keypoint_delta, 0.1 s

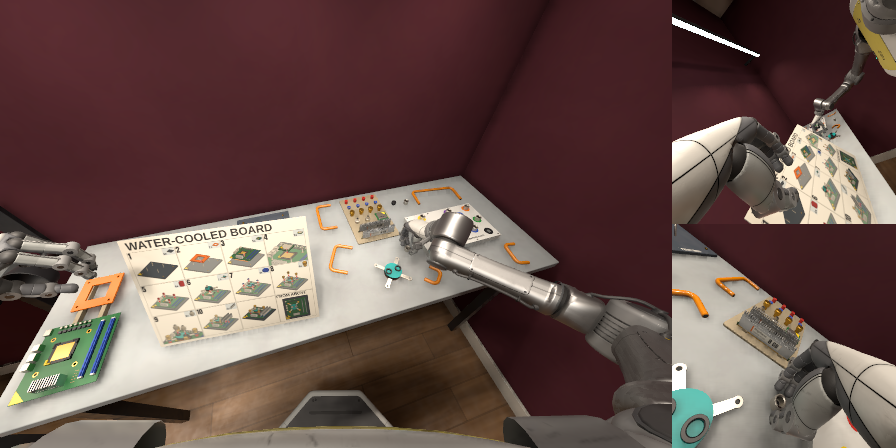R 254 630 476, 0 100 0, -26 0 96, 26, tips 15 29 134, 26 71 135, 7 72 136, -11 43 71. L -449 349 193, 43 87 24, -71 49 -50, 29, tips 15 -28 134, 26 -73 135, 7 -74 135, -11 -44 71. Base. Camera 1458, 0 73 68, 100 0 0

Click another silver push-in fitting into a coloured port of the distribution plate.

R500507500499499507503499493t501504500i500495500m500495500r500500499 L500500500497502497503498502t500500500i500500500m500500500r500500500 B500500500
